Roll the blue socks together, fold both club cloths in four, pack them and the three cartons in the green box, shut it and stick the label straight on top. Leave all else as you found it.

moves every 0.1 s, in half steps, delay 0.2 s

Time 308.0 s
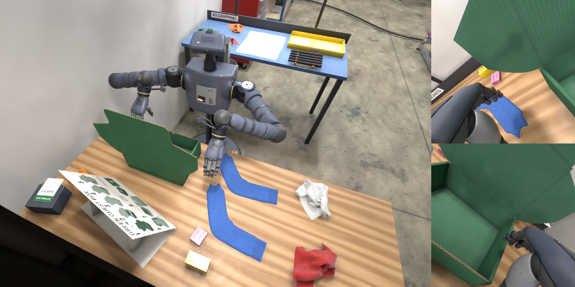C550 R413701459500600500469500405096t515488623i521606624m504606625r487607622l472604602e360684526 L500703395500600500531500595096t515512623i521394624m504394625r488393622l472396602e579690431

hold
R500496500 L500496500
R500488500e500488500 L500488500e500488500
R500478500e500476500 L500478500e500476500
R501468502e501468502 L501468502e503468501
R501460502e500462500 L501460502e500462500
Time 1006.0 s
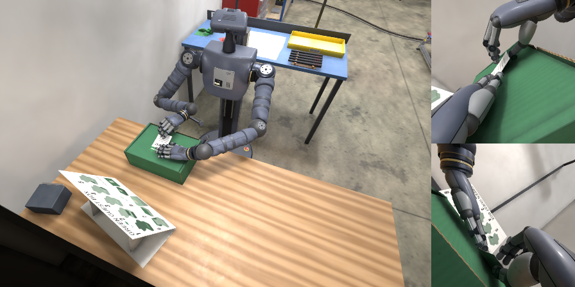C550 R440707440437555445487423438013t517532624i521561625m504560625r488559621l472560610e416725533 L455725416468594510589533467031t556396574i527355595m505345600r483354596l460377585e557693441

R511498528t499502500 Lm499499496
R511500526t500504500 L500510500500500494500m500502502
R509498522 Lm500502504
R507498517 Li499504504m501502505
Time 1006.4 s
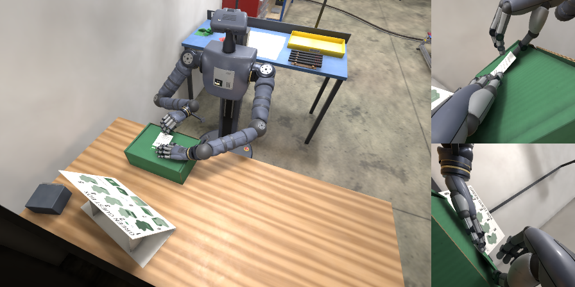C550 R442706446437555445487423438017t514529624i521561625m504561626r488561622l472563610e416726536 L455725416469595510589533467032t556396574i527356595m504343595r482353596l460377585e557692441

R503498510 Lm501502504r499504505
Li499504505m501502503
hold
Li499504505m501502503r500503503
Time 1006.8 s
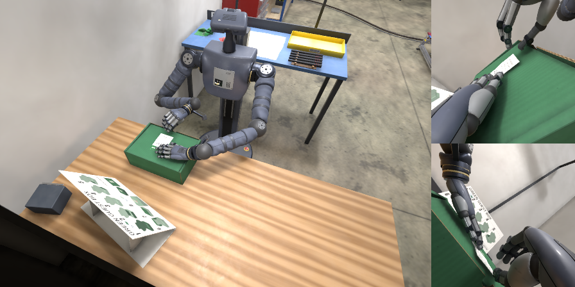C550 R444706450437555445487423438014t515532624i521561625m504561626r488561622l472564610e416727537 L455725416469595510589532468031t556396574i527356596m504344598r482354596l460377585e557692441

Lm501503504r500504504
Lm501503504r500503503
Lm501504505r500505505
R499502498 Lm501504506r500505505
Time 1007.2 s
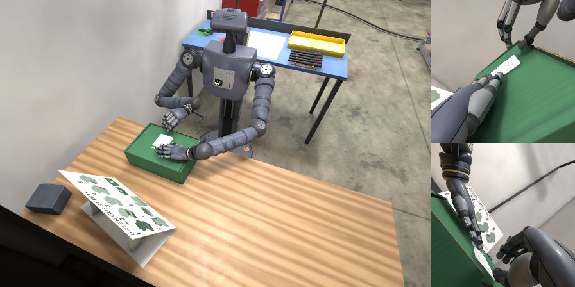C550 R444706450437555445487423438014t515532624i521561625m504561626r488561622l472564610e416727537 L455725416469594510589533468031t556396574i527356596m504345599r482354596l460377585e557692441

Lm501505506
Lr500505505
Lm500503504r500505505
Lm500504505r500505505
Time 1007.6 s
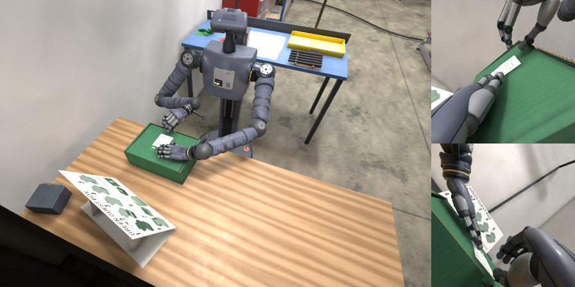C550 R444706450437555445487423438014t515532624i521561625m504561626r488561622l472564610e416727537 L455725416469594510589533467030t556396574i527357597m504345601r482355597l460377585e557692441

R493496498500498500500t500492500i500508500m500508500r500508500l500508500 L504516499499500492500r500506506
R480484502t500484500i500516500m500516500r500516500l500515500 L504518499499500490500m501507507r500505505
R462474506499498498500t500476500i500523500m500523500r500522500l499522500 L504522499496500487500m501507507e497486497
R444470510499496496500t500473500i500526500m500525500r500527500l500521499e449460531 L503526497495500485500m501506506
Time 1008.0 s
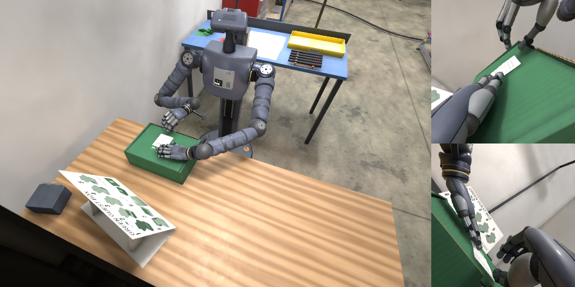C550 R442704450437555444488423438027t515526624i521568625m504568626r488568622l472570610e414725538 L455725416469595510589532467030t556396574i527357597m504345601r482355597l460377585e557692441

R430470510501496496500t500478500i500521500m500519500r500520500l501517497e438448547 L503528497497500484500r501505506
R421478509501494496500t500487500m500513500r500513499e438440562 L504530499497500484500i500504505m501507508r501505506
R418486507498494494500l500507497e442436573 L504530499i500505506m501508509
R416488508498494494500e449430575 Lr500507508
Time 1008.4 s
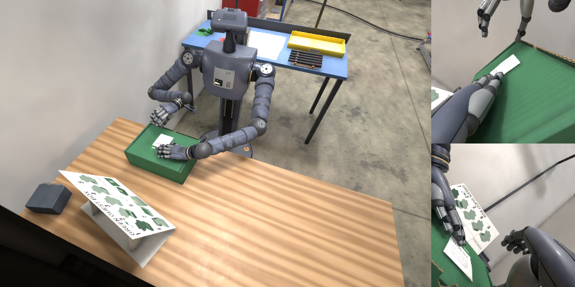C550 R428698452441556442488423437082t515498624i521596626m504594626r488595622l473594608e402715548 L456725416471595508590530467032t556396574i527355595m504343598r482353595l460377585e557690441

R417488510500494494500r500501500e454422578 Lm501510511
R420488513500494494500e460412578 Li500507508r500508509
R422486519500494494500 L502528499499500484500m500511512r501509510
R421484523498494494500
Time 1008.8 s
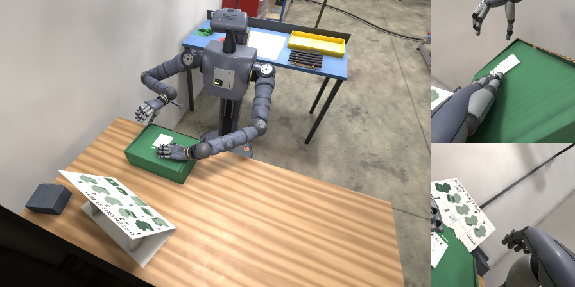C550 R410695455446558439487423437085t515497625i521597626m504597626r488597621l472596607e392697565 L456725416471595508589530467032t556396574i527355595m504343598r482353595l460377585e557691441

R422486525498494494500 Li499507508m500511513r500509510
R422486525500494494500 Lm500512513r500509510
R429486521500494494500 Li499507508m500513514
R446490515501494496500 Lm500511512
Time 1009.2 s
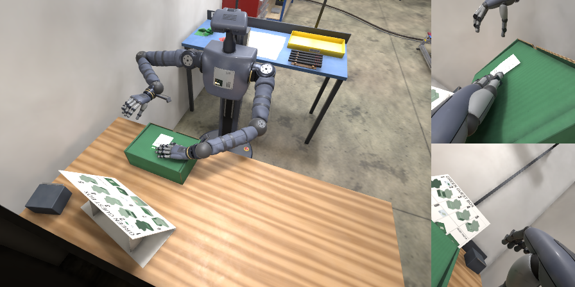C550 R394691461452560436487423438085t515497625i521597626m504597626r488597621l472596607e388670581 L456725416471595508589530467031t556396574i527356596m504344599r482354596l460377585e557690441

R465496509 Lm501512512
R482500502 Li500507507
hold
Lm501514514
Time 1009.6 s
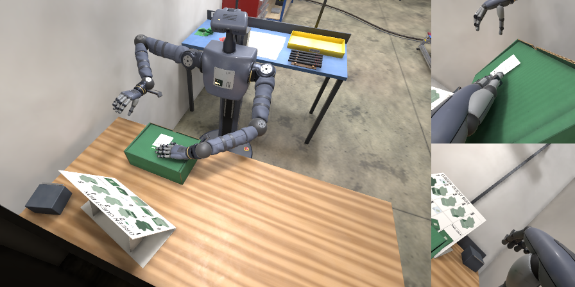C550 R386689464455561435487423437085t515497625i521597626m504597626r488597621l472596607e390655585 L455725416471595508589530467031t556396574i527356597m504345600r482355597l460377585e557690441

L504534499r501508508
Lm500515514
hold
R498504492 Lr501509508
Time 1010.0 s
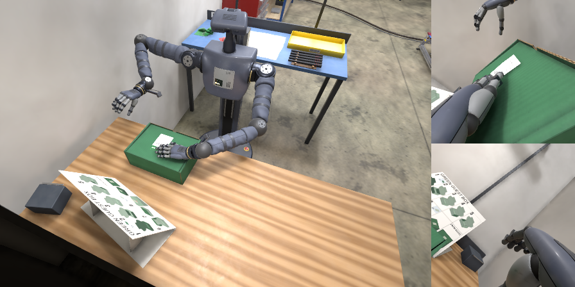C550 R386689464455561435487423437085t515497625i521597626m504597626r488597621l472596607e390655585 L455725416471595508589530467030t556396574i527357597m504345600r482355597l460377585e557690441

Lm501515514
Lm501515515r501508508
Lr501509509
hold
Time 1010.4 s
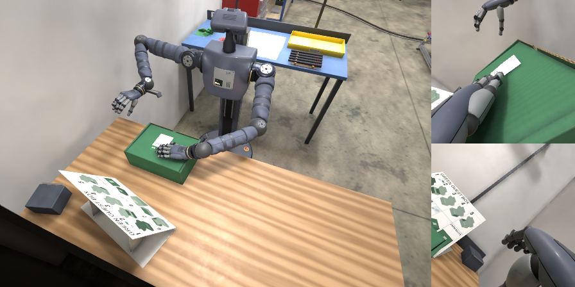C550 R386690464455561435487423437085t515497625i521597626m504597626r488597621l472596607e390656585 L455725416470595508589531467030t556396574i527357597m504346601r482356597l460377585e557691441

L506534498m501516515
L504524499498500488500
L504512499501500491500
L504500499502500493500i500505505m501516514
L504490499500500494500i500503503m501514512
L504490507500500494500i500502502
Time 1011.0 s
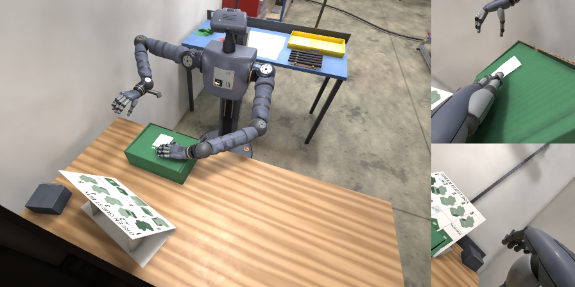C550 R385690463455561435487423437085t515497625i521597626m504597626r488597621l472596607e390656585 L455724416469595509589532467027t556396574i527360600m505349605r482359601l460377585e558691441

L502494520i500496496m500508507r501503503
L500506521501500496500i500495495m500506506r500494494
L499518517i500495495r499492492
L501528510500502494500m501504504r499492492
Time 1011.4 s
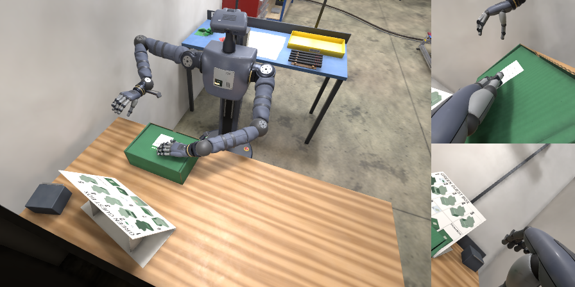C550 R386690463455561435487423437085t515497625i521597626m504597626r488597621l472596607e390656584 L455721419470595510589531468022t556396574i527360601m504357612r483365607l460377585e559690440

L501536504498502488500i500499499m502505504
L501540504495502485500m503506505r500498498
R496504499499500498500 L499542504495502485500m503506506
L497538505497502484500i500500499m503507507
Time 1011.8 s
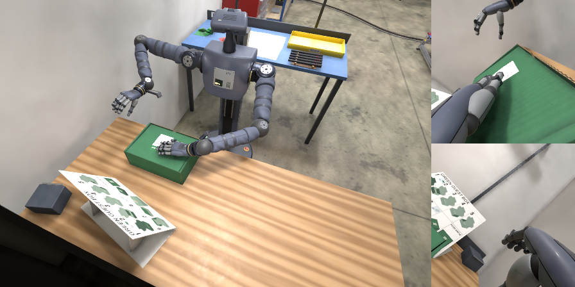C550 R386689463455561435487423437085t515497625i521597626m504597626r488597621l472596607e390656584 L456723420471595510590531468028t556396574i527357597m503349605r483356598l460377585e560691441

L496532506i500501500m504508509
L494520506500504487500i500502503r500502503
L494506506501504491500i500502502m503511512
L496492506500502494500i500502503m503511512r500503504e496482495
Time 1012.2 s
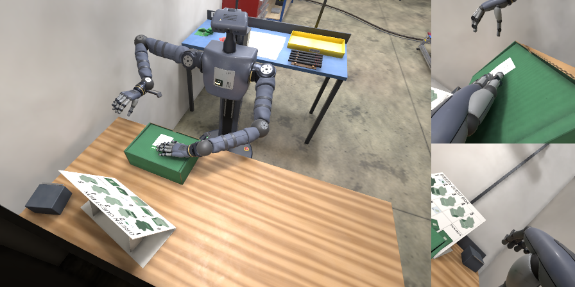C550 R386690463455561435487423437085t515497625i521597626m504597626r488597621l472596607e390656584 L456725420471595508590530468033t556396574i527354593m503343598r482352594l460377585e560692441

L498482507501502496500i500502502m503510510r500503504
L502482514499502496500m503508508r500501501
L507488521m502506505
L508502518
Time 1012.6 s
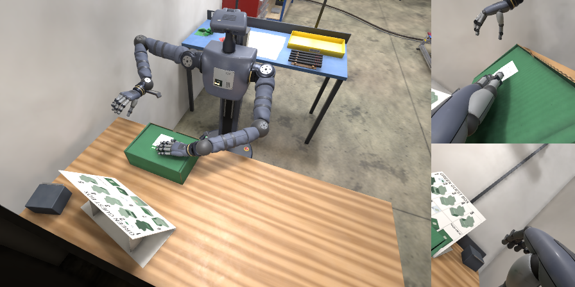C550 R385690463455561435487423437085t515497625i521597626m504597626r488597621l472596607e390656585 L455722421470595511589532468027t556396574i527356597m506352607r482356598l460377585e561691440

L506516513m500502502r500499499
L504526507499500496500m500499500
L503530503497500490500m500499500
L501534502496502489500m500501501
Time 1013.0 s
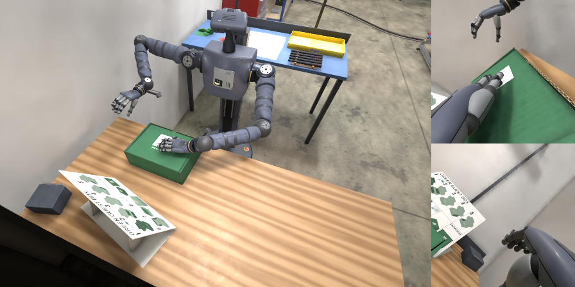C550 R386690463455561435487423437085t515497625i521597626m504597626r488597621l472596607e390656585 L457723424471595510590531468027t556396574i527357597m505351607r482355598l460377585e563692440

L499536503496502487500m500504504r500499499
L499534503m500505505
Lm500507508
Lr500503504l501500500
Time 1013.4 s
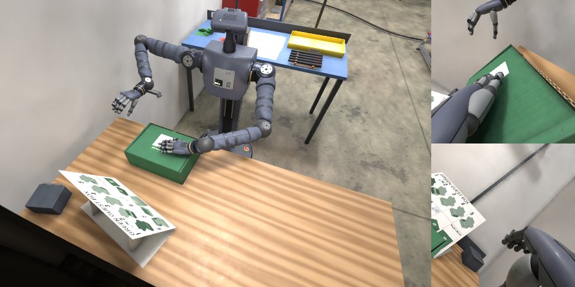C550 R386690463455561435487423437085t515497625i521597626m504597626r488597621l472596607e390656584 L458725424472596508590529468033t556396574i527354594m505343597r482352594l460376585e563692440

Lr500504504l501501501
Li501504505m500509510r500504505
Li501504506m500509511r500505505l500501501
L497524503i501505506m499510511r500506506l500500499
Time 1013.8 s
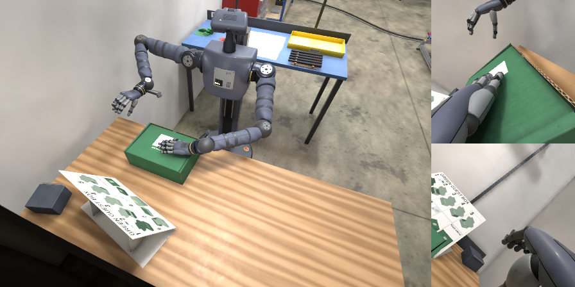C550 R386690463455561435487423437085t515497625i521597626m504597626r488597621l472596607e390656585 L458726424471595508590530468034t556396574i526353593m505342596r482351593l460377585e564693441

L497516503500502487500i501506507m499510512r500507507l500500499
L497504503501502491500i500507508m499511512r500507508
L497494503503500495500m500511512r501508509
L499484503501500497500m500511512r501506506l500498497
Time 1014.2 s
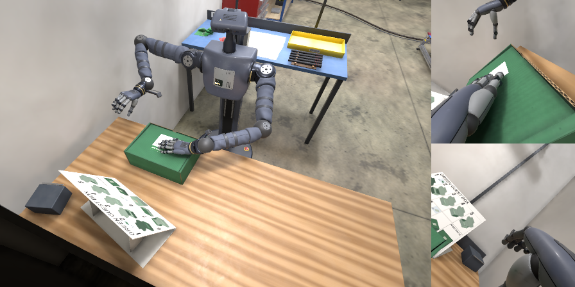C550 R386690463455561435487423437085t515497625i521597626m504597626r488597621l472596607e390656585 L457725424471595509589531467031t556396574i527356596m505345599r482354595l460378587e563693441

L503484510m500510510r501505505
L508488518i500498497r500499500e513486494
L509502520i500497496m500505505r500495496l499498497e513492496
L507516515i500496496m501503503r500494495
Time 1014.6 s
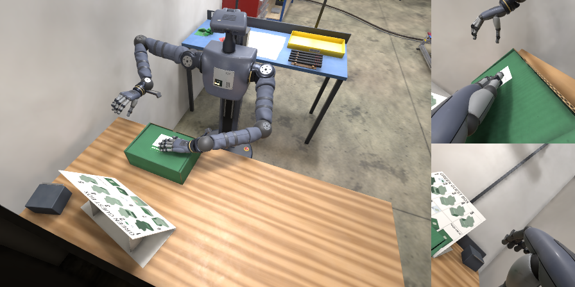C550 R385690463455561435487423437085t515497625i521597626m504597626r488597621l472596607e390656585 L457722425470595510589531468024t556396574i527360601m504353609r483361603l461379588e564692440

L502526508498500494500i500498498m501502502
L503532503497502490500m503502502r500499498
L501536502496502489500m503504504r500499498
L499538503498502486500m504504504
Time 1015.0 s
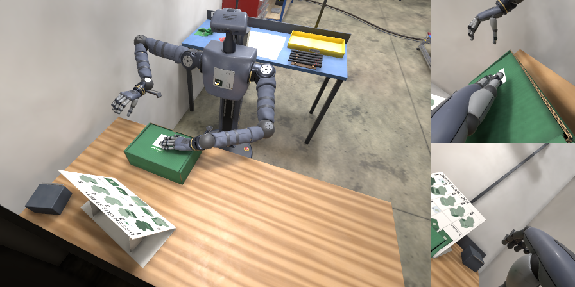C550 R386690463455561435487423437085t515497625i521597626m504597626r488597621l472596607e390656585 L459724428471595508590530468028t556396574i527357597m502349605r483355598l460379588e567692440

L499534503498502486500m504506506r499500499
hold
L497520503501502489500m505508509
L497506505501502491500i500503504m505509509
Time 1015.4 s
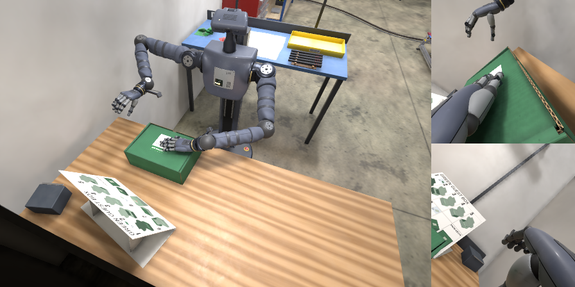C550 R386690463455561435487423437085t515497625i521597626m504597626r488597621l472596607e390656584 L459725427471595507590530468032t556396574i527355594m503344598r483353595l460378587e567693440

L495492504500502494500m505509510l500499497
L495482504501502496500m504509509r499501500
L502482512499502498500i500501500r499500498
L509488520i500499499m501504504r500497496l500498498
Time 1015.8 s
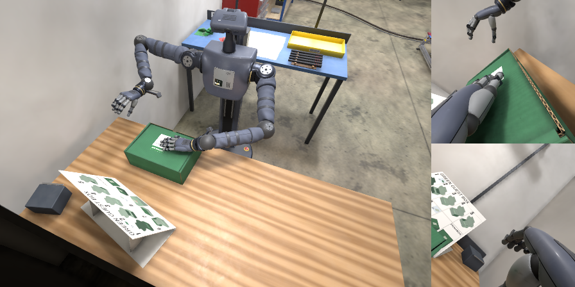C550 R385690463455561435487423437085t515497625i521597626m504597626r488597621l472596607e390656585 L459724428470595509590531468029t556396574i527357597m505347602r482356599l460379587e567693440

L509502520497500499500m499499499
L505514515496500499500m497495495
L504522507497500497500m497497497
L504528501498500492500m498498498l500500499e499496498
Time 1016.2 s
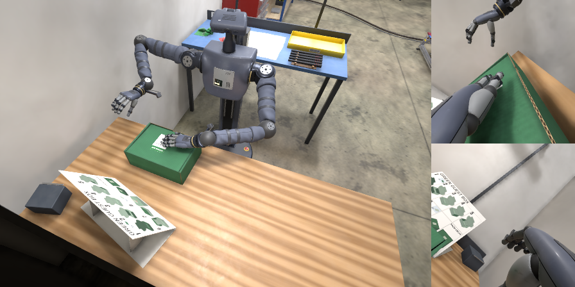C550 R385690463455561435487423437085t515497625i521597626m504597626r488597621l472596607e390656585 L460722431470595508589531468026t556396574i527356597m507353608r482357600l460378586e569693440

L502530499497500490500m499499500r500499498
L502534499496500489500m499500501r500500499
L500532500498500488500m499501502r501504504l499500500
Li500503504r501504504l499499498
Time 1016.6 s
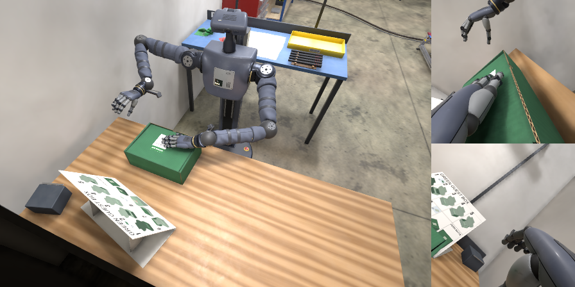C550 R386690463455561435487423437085t515497625i521597626m504597626r488597621l472596607e390656585 L461726432471596505590529467033t556396574i527354594m504343598r482353595l461378587e570693440

Li500504505m500504505r501505505
Li500505505r500505505l500499498
Lm500505506r500505505
Li500505506m500506507r501506505
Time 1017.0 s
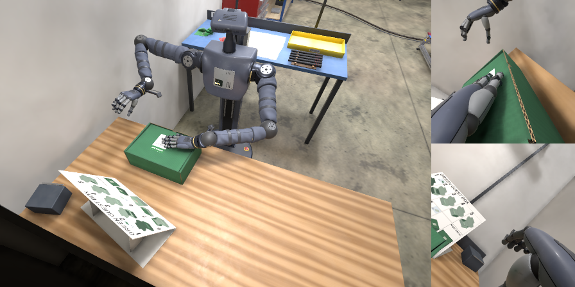C550 R386690463455561435487423437085t515497625i521597626m504597626r488597621l472596607e390656585 L461726432470595505590530467034t556396574i527353593m504342597r482353595l460378587e571694440

Li500504504m500507508r501506504l499499497
L500518500500502487500i500506507m500507509r500504502l499499497
L500508500503502491500i500505506m500508509r500502500l499499497
L500502500504500492500m500509510r500503502l499498496
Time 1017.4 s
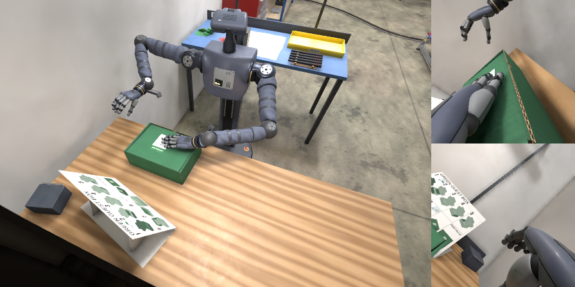C550 R386690463455561435487423437085t515497625i521597626m504597626r488597621l472596607e390656585 L461726432470595505590530467033t556396574i527354593m504342597r482353594l461378586e571694440

L500498500504500494500i501505506m500510510l499497495
L499498496i500505506m500509510r500502503l500497496
L497500490r500500502l500498498
L498504486i500503503m500508508
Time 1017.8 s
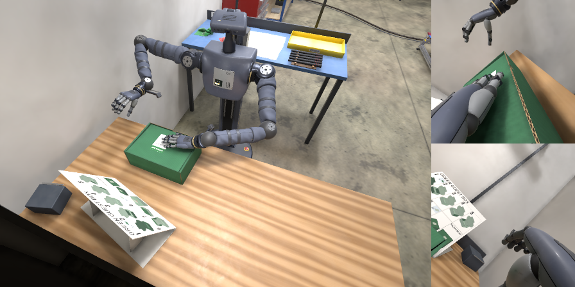C550 R385690463455561435487423437085t515497625i521597626m504597626r488597621l472596607e390656585 L460725433470595509589531468029t556396574i527358598m504347601r482356596l460377586e570694440

L496506482501500496500m499506507r500501503
L493506479i499501501m497506506l500499498
L493506477r500500501
L494500481i498500500m496506505r500498499l500501500
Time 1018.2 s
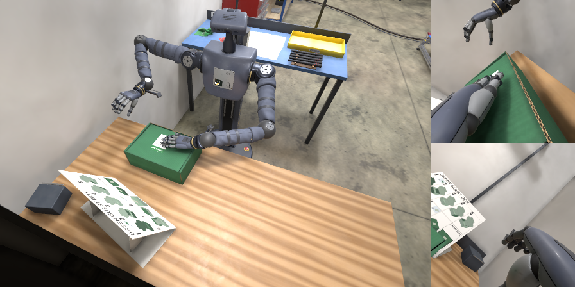C550 R386690463455561435487423437085t515497625i521597626m504597626r488597621l472596607e390656585 L459724430471595509589531467028t556396574i528359600m507348604r482356598l460376584e567693440

L498490486499498498500i499500500m495505505l500501501
L507474489i499499499
L522460489i500498497m497501502
L539452490i500498497m500497497e532472490
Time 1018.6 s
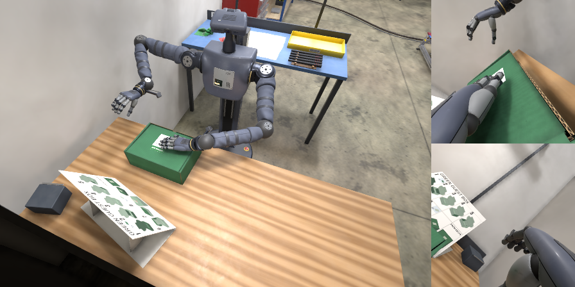C550 R385690463455561435487423437085t515497625i521597626m504597626r488597621l472596607e390656585 L459722427471595509589531467026t556396574i526359600m503351607r482355597l460377584e567692440

L553452487m502495495e546474492
L553464487m502495495e545484496
L548474491e537492498
L528486495e523494499
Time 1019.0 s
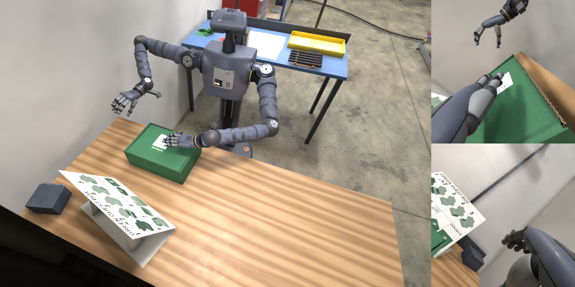C550 R385690463455561435487423437085t515497625i521597626m504597626r488597621l472596607e390656585 L468712424471595509590530468028t556396574i526357597m503349604r482355597l460377585e575687438

hold
L500500500
hold
L502500499
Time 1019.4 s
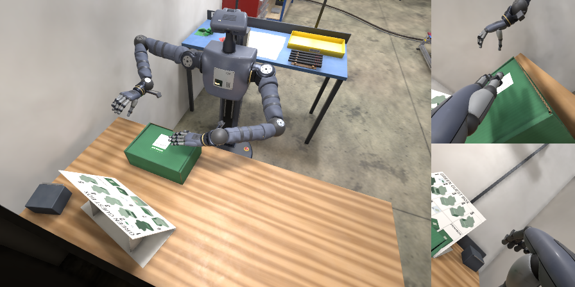C550 R385690463455561435487423437085t515497625i521597626m504597626r488597621l472596607e390656585 L473710423471595509590530468030t556396574i526357597m504346602r482355597l460377585e578686438

L514494498501496502500
L528488495501492502500
L548480491501488502500
L561474489501482502500
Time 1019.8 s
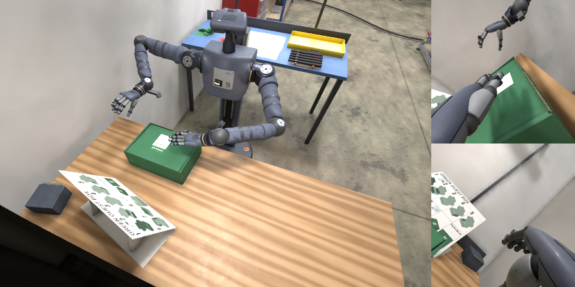C550 R385690463455561435487423437085t515497625i521597626m504597626r488597621l472596607e390656585 L474709423471595509590530469030t556396574i526357597m504346602r482355597l460377585e580686438

L567472487503480501500
L567472487503482501500
L567470487501482502500e569480518
L567472487501480502500e570476522
